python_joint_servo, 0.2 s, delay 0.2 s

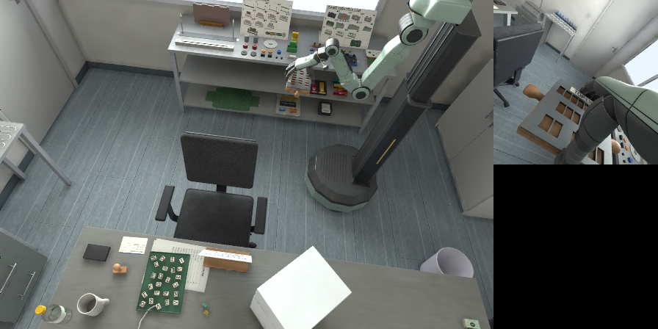R joints -4 9 134 -3 -106 2, 539 41 334, 0 0 -100, 100 0 0, 115, tips 19 -20 143, 27 132 145, 5 131 148, -16 131 143. Torso joints 747. Base. Camera 625 1444 1500, 7 -54 -84, -98 -20 5
arm.servo_j([-0.068, 0.152, 2.341, -0.048, -1.846, 0.043])
arm.gripper.move(0.115)
arm.move_thumb(0.019, -0.020, 0.143)
arm.move_index(0.027, 0.132, 0.145)
arm.move_middle(0.005, 0.131, 0.148)
arm.move_ring(-0.016, 0.131, 0.143)
torso.move(0.747)
base.move(0.000, 0.000, 0.000)

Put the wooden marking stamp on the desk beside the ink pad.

arm.servo_j([-0.069, 0.157, 2.344, -0.050, -1.855, 0.041])
arm.move_thumb(0.016, 0.001, 0.148)
arm.move_index(0.026, 0.114, 0.150)
arm.move_middle(0.007, 0.115, 0.150)
arm.move_ring(-0.016, 0.124, 0.145)
base.move(0.056, 0.000, -0.005)
